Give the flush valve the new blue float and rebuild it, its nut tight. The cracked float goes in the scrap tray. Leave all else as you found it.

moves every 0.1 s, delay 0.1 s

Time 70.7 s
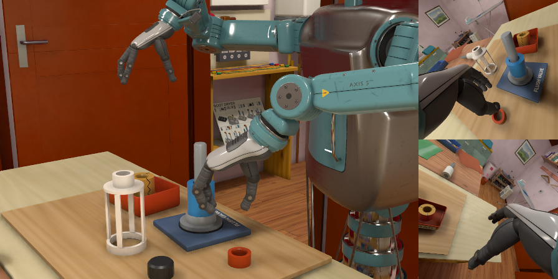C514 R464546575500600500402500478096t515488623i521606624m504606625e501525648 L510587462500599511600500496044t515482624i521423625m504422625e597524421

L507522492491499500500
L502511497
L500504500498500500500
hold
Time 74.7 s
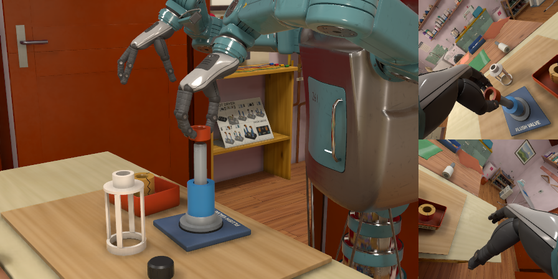C514 R464546575500600500402500478096t515488623i521606624m504606625e501525648 L496557491500600500575500566031t515475624i522429625m504428625e547500443

L500501500
L500505501
L500510501
L500514501
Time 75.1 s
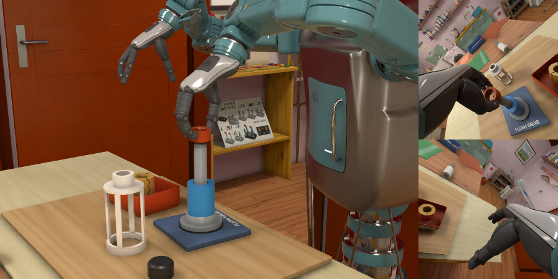C514 R464546575500600500402500478096t515488623i521606624m504606625e501525648 L496559492500600500575500566031t515475624i522430625m504429625e547501443

L500517500
L500525500
L500533500
L500534500
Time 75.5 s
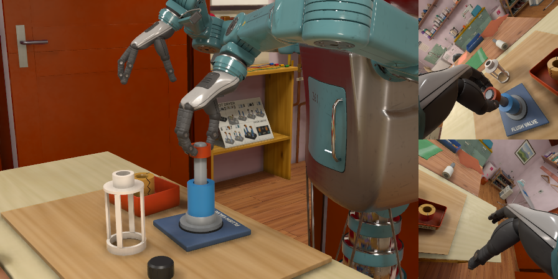C514 R464546575500600500402500478096t515488623i521606624m504606625e501525648 L496567492500600500575500566031t515475624i522430625m504429625e545505443

L500530500e494512503
L500521501t504472490e496509501
L500513500e497507502
L500507500e499504500
